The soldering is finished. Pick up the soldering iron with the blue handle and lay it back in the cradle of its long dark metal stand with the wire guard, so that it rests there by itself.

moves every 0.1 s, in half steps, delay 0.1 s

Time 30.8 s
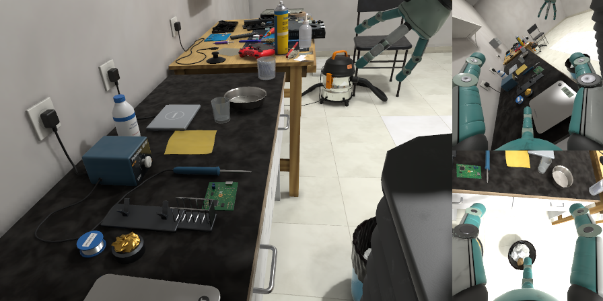C531 R577555432443573537562509578142t500418647i571541647m429541647e550479415 L453554293540507591591509460142t500582647i571459647m429459647e494578235

R501496497 L501498497
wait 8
R501498497t500501500i499500500m501500500
R487502497502496499500t500509500i492496500m508496500
R470506495504492498500t500512500i490494500m510494500
R443514493504486496500t500511500i491494500m509494500
R419520491506482495500t500508499i491495499m509495499
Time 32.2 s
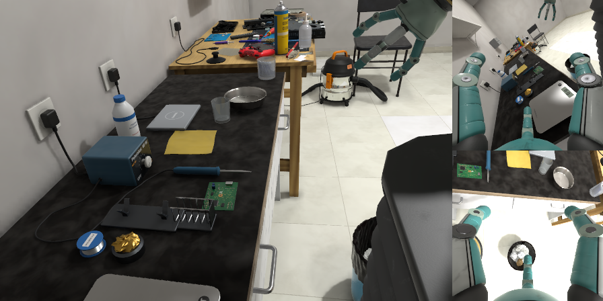C531 R572557431442573536559507580123t500430647i560535647m440535647e547480414 L453554293540507591591509460142t500582647i571459647m429459647e494578235

R394528490509476491500t500506500i491495500m509495500
R376534488511472490500t500505500i491495500m509495500
R361540487513470489500t500506500i490494500m510494500
R356544485513468489500t500507500i490494500m510494500
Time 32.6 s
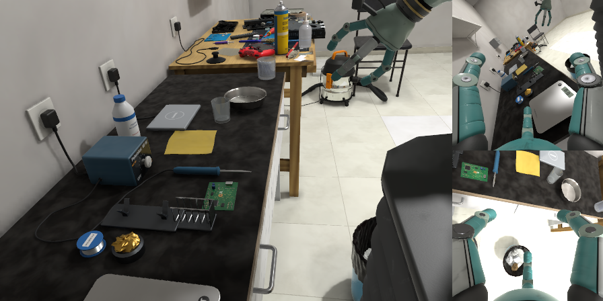C531 R553562430442575532547500588101t500438647i549529647m451528647e529486405 L453554293540508591591509460142t500582647i571459647m429459647e494578235

R355548483513468489500t500508500i490494500m510494500e358584386 L504496498
R356550485513468489500t500508500i490494499m510494499e368592376
R356552485513466489500t500508500i490494495m510494495
R356552485513466489500t500508500i490494491m510494491
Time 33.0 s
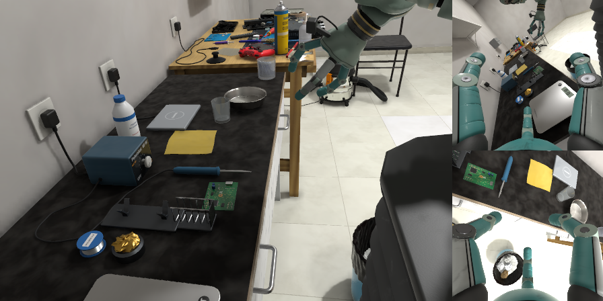C531 R531570429441577526531491595075t500447647i537521644m463521644e509498389 L453554293540507591591509460142t500582647i571459647m429459647e494578235

R356554485513466489500t500508500i488493487m512493487
R358556484513468489500t500511495i496498494m504498494
R358558484513468489500t500512492i496498494m504498494
R358560484511468490500t500512489e462610376
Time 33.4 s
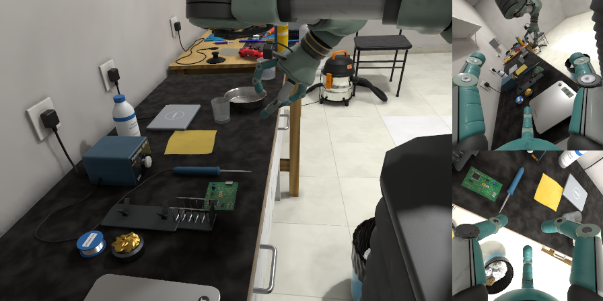C531 R509579427442579521514484598054t500461641i529517634m471517634e497516368 L453554293540507591591509460142t500582647i571459647m429459647e494578235

R360564485513468489500t500511492i497498498m503498498
R360568485513468489500t500511498i490494495m510494495
R366572487513468489500t500499500i499500500m501500500
R369576489513468489500t500499497i501501500m499501500
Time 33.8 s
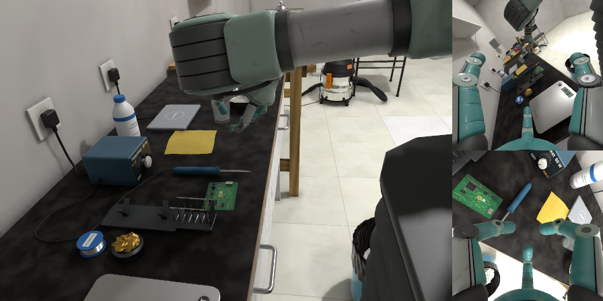C531 R488590425444581516496478598040t500469637i523514631m477514631e494530354 L453554292540507591591509460142t500582647i571459647m429459647e494578235

R384574491512470492500t500498496
R401572494512472492500
R428562498508478494500
R451552500507484496500
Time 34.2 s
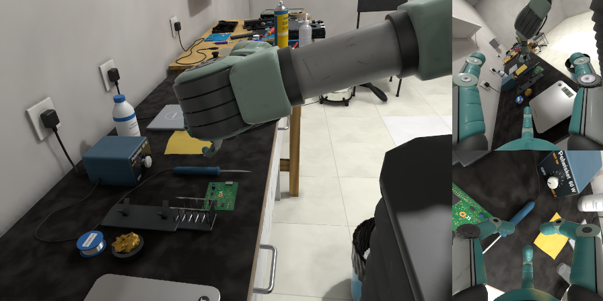C531 R473601424446583512481475595046t500469633i526516632m474516632e496541349 L453554292540507591591509460142t500582647i571459647m429459647e494578235

R471536501505490497500
R485522501
R494510501
R498502501502498499500
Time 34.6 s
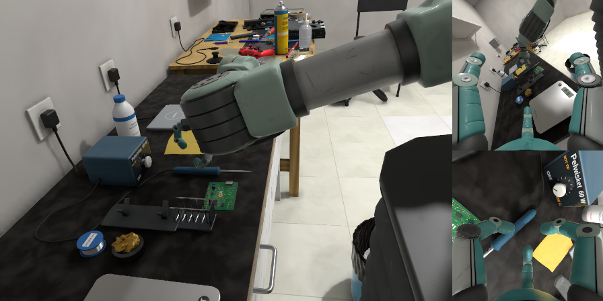C531 R470605424446584511478473594046t500469633i526516632m474516632e497544349 L453554292540507591591509460142t500582647i571459647m429459647e494578235

hold
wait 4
R504496498
R505494497
hold
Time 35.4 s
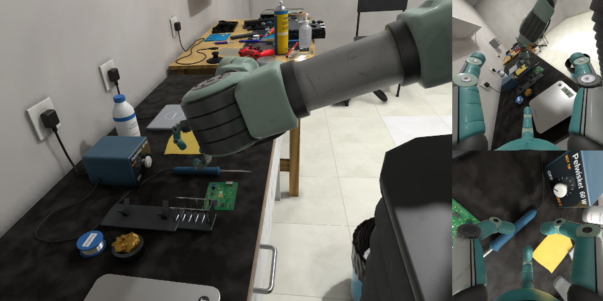C531 R470605425447584511477473593046t500469633i526516632m474516632e497544349 L453554292540507591591509460142t500582647i571459647m429459647e494578235

hold
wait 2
R499506498
R495516498
R489530496
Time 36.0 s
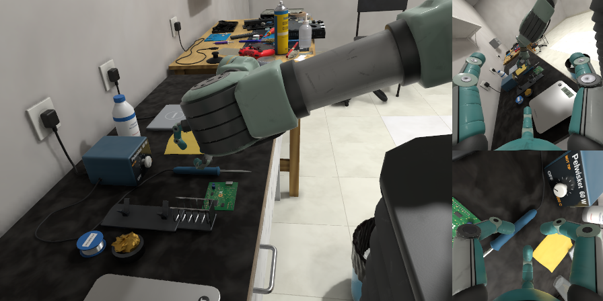C531 R470606424447584511477473593046t500469633i526516632m474516632e497545349 L453554292540507591591509460142t500582647i571459647m429459647e494578235

R486538498
R486542498
R489542501t500503500i497498500m503498500
R494536501t500504500i496497500m504497500
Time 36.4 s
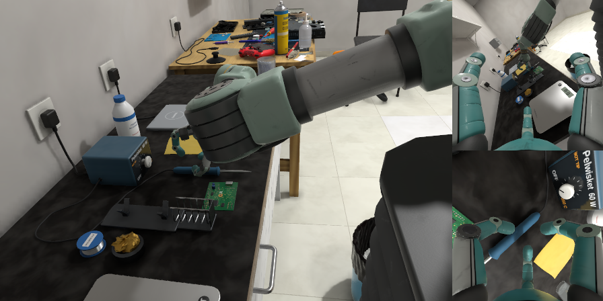C531 R468611424447584511477473593046t500469633i526516632m474516632e498548349 L453554292540507591591509460142t500582647i571459647m429459647e494578235

R498528501
Rt500506500i496497500m504498500
R502508499i496498500m504498500
R502502499t500504500i496498500m504498500
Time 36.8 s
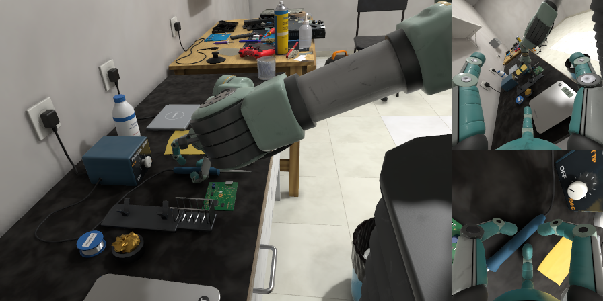C531 R467616424447584511477473593033t500476633i521512632m479512632e499550349 L453554292540507591591509460142t500582647i571459647m429459647e494578235

R502502499t500503500i496498500m504498500
Rt500503500i496498500m504498500
R502500499t500503500i496498500m504498500
R502500499500498500500t500504500i500500501m504497500
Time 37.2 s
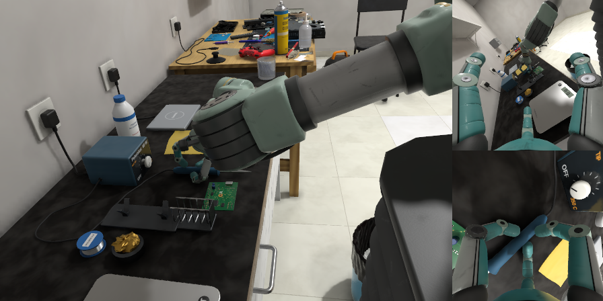C531 R467617424447584511477473593026t500479633i518510632m483510632e499551349 L453554292540507591591509460142t500582647i571459647m429459647e494578235

Rt500504500i501500500m504497500
Rt500499500i501500500m504497500
R502502499500500500500t500500499i497498499m502499499
Rt500503498i493496497m504498497 L502498499
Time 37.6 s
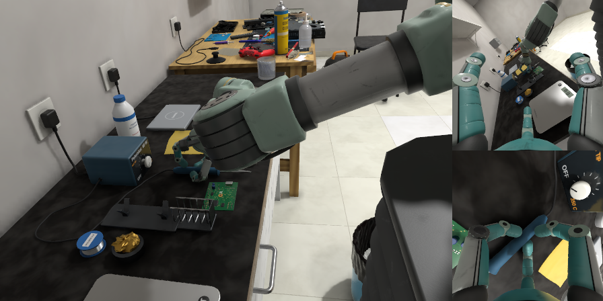C531 R467617425446584511476473593023t500480633i519510632m486509633e499551350 L453554292540507591591509460142t500582647i571459647m429459647e494578235

Rt500504497m504497496
Rt500503498i494497498m503498498
Ri496498499
R504500498m503498498
R503490496
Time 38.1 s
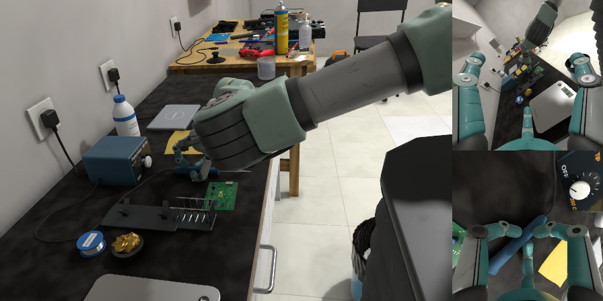C531 R467617425446583511477472593020t500481632i516509631m486509632e499551350 L453554292540507591591509460142t500582647i571459647m429459647e494578235

R502478495
R496456488500500500500
R488434477501500502500t500504498m504496497
R474416453501500506500
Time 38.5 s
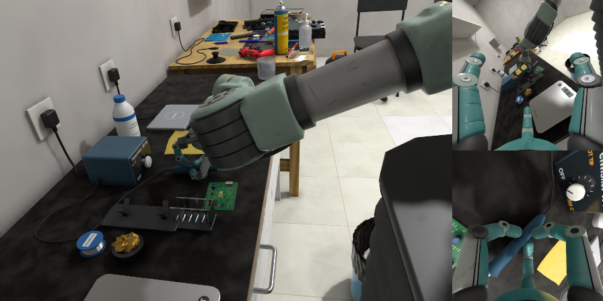C531 R467612423446584511477472593018t500481632i514508631m486509632e498548348 L453554292540507591591509460142t500582647i571459647m429459647e494578235

R460410428502500508500t500504498i499499500
R446416406503500510500m504495497
R437430393503500510500t500505498i499499500m505494496
R440450398501500511500i498498500e493454405
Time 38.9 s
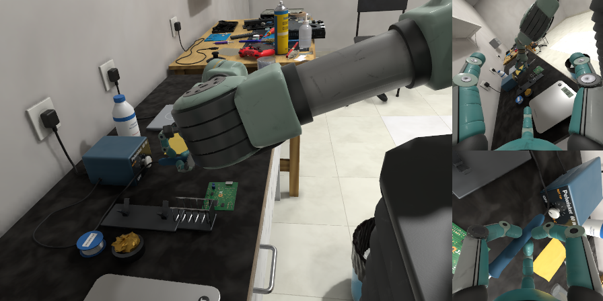C531 R459600412443581512478470593017t500481632i513508631m486509632e495541335 L453554292540507591591509460142t500582647i571459647m429459647e494578235

R450468413t500506497i497498499m506493495e486408431
R456480426502500508500e481368462
R459486427501500506500i498499499e483348479
R455492420501500506500m506492494e491360487 Le497496499
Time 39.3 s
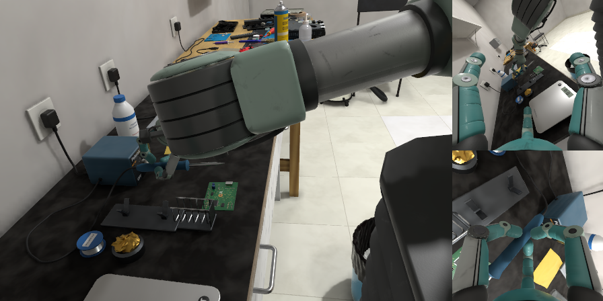C531 R451596400439578513480468593016t500482632i512507631m486509632e493525326 L453554292540507591591509460142t500582647i571459647m429459647e494578235

R453496416501500506500e498384492
R457502423e502416495
R467504438e503446496
R478504460t500505497i500500501e502472499
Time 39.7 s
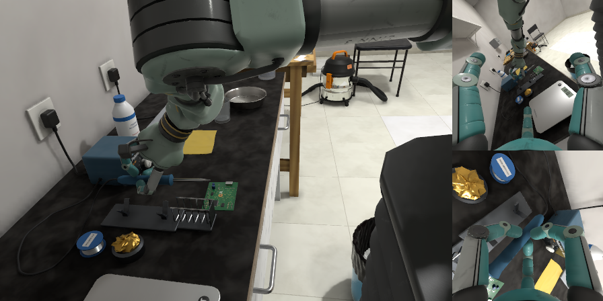C531 R444597388437576514481467593016t500482632i512507631m486509632e493510324 L453554292540507591591509460142t500582647i571459647m429459647e494578235

R488502477t500504498i502501502m504494496e501486502
R496502488
hold
hold
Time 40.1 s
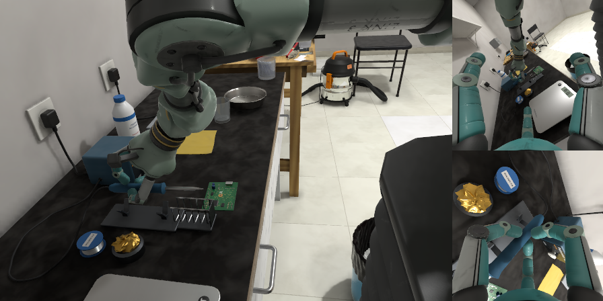C531 R443597385437576514481467593017t500481632i514508632m486509632e493508324 L453554292540507591591509460142t500582647i571459647m429459647e494578235

hold
R504508503
R504520504500504500500
R506536504501506502500
R504546504499508503500
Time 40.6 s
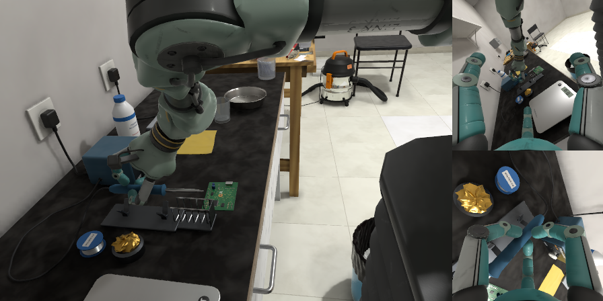C531 R443600385437576515482467593018t500481632i514508632m486509632e493510324 L453554292540507591591509460142t500582647i571459647m429459647e494578235

R504550500
R503548501t500505497m505493495
R504542500i499500499m506493494
R503534501t500506497i498499499m507492494
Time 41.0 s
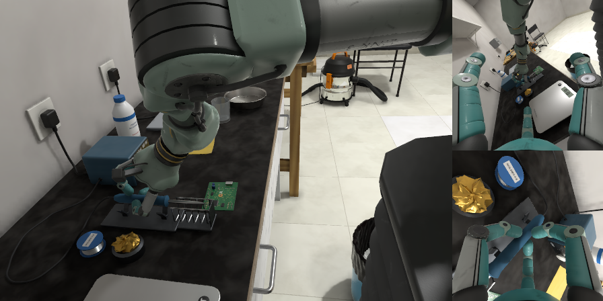C531 R443607386437576516485468593018t500482632i514508632m486509632e492516324 L453554292540507591591509460142t500582647i571459647m429459647e494578235

R503524501
R503516501
Rm506492494
hold
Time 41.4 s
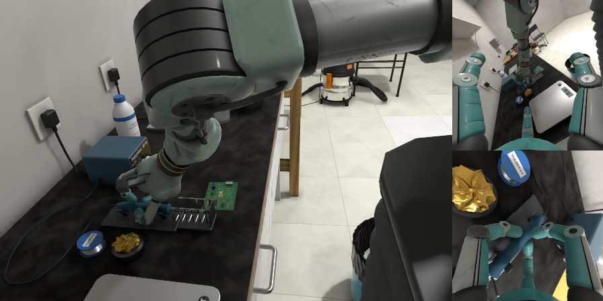C531 R443611386437576516485468593017t500482632i513507632m486509632e492519325 L453554292540507591591509460142t500582647i571459647m429459647e494578235

hold
Rt500504497i499500500m505494495
Rt500501499i499500500m502498498
Rt500499500i501500500m499500500
Rt500498500i502501500m498501500
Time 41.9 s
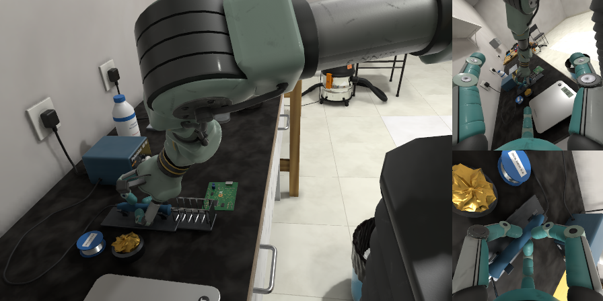C531 R443611386437576516485468593017t500481632i513508632m486509633e492520325 L453554292540507591591509460142t500582647i571459647m429459647e494578235

Rt500496500i504502500m497501500
Rt500495500i505503500m496502500
Rt500494500i507504501m492504500
Rt500496500i506504501m493503500
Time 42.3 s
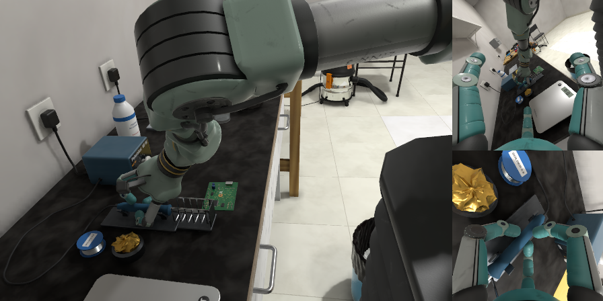C531 R443611386437576516485468593028t500476632i518510632m482511633e492520325 L453554292540507591591509460142t500582647i571459647m429459647e494578235

Rm495502500
Rm498500500
Rt500498500i503502500m498501500
R502488499t500495500i505503500m496502500
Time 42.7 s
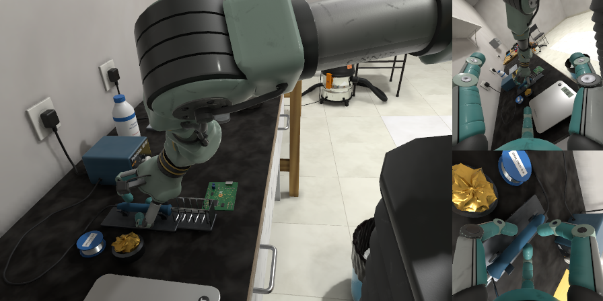C531 R443611386437576516485468593037t500473632i522513632m477513633e492520325 L453554292540507591591509460142t500582647i571459647m429459647e494578235

R504476500
R508452498e498462496
R516428496e501436497
R533402495e504400500
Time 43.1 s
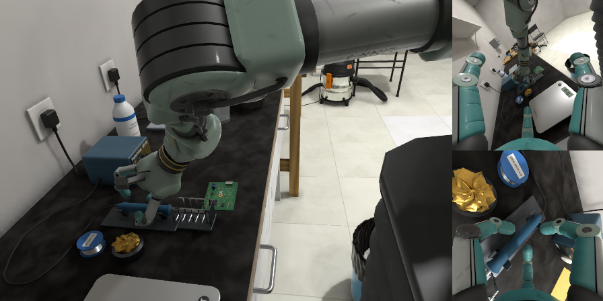C531 R444604385437576516485467593046t500469632i527516633m473515633e492515324 L453554292540507591591509460142t500582647i571459647m429459647e494578235

R551384490e511380499
R565384487e517374498
R569396486e521386496
R563420487e520410499
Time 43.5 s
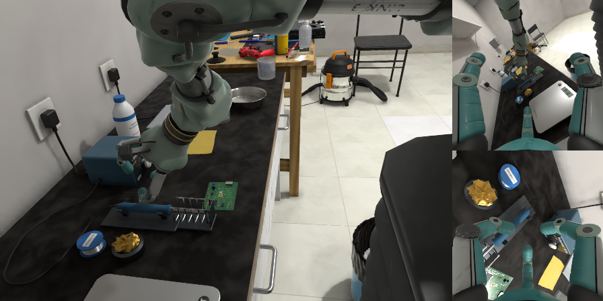C531 R452590384436575516485467593046t500469632i527516633m473515633e494497323 L453554292540507591591509459142t500582647i571459647m429459647e494578235

R549442491e517430507
R533464495500500500500e512454510
hold
hold
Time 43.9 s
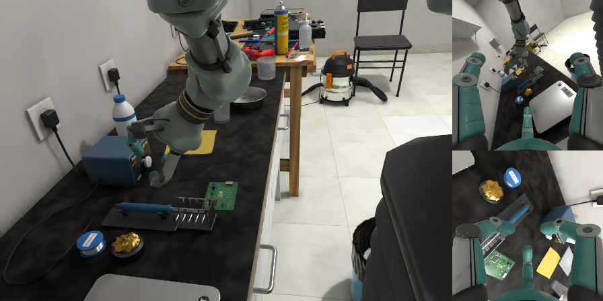C531 R458583383436575516485467593046t500469632i527516633m473515633e497488323 L453554292540507591591509460142t500582647i571459647m429459647e494578235

hold
hold
hold
hold
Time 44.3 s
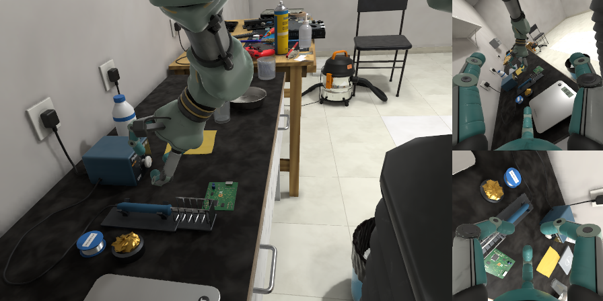C531 R458582382437576516485467593046t500469632i527516633m473515633e497488324 L453554292540507591591509460142t500582647i571459647m429459647e494578235

hold
hold
hold
hold
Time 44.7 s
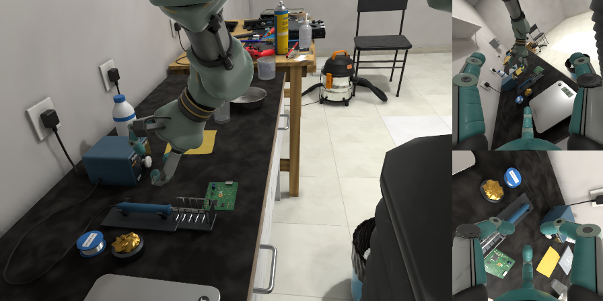C531 R458582383437576516485467593046t500469632i527516633m473515633e497488324 L453554292540507591591509460142t500582647i571459647m429459647e494578235

hold
